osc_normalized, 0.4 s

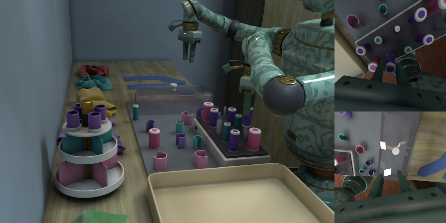R 459 -398 1022, 0 0 -100, 37 -93 0, 37. L 353 38 946, 1 0 -100, -63 -77 0, 29. Base. Camera 797 1010 1331, -17 -92 -36, -99 16 4

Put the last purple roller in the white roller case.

[0.000, 0.000, 0.000, 0.000, 0.000, 0.000, 0.33, 0.001, 0.005, -0.269, 0.000, 0.000, 0.000, 0.62, 0.000, 0.000, 0.000]
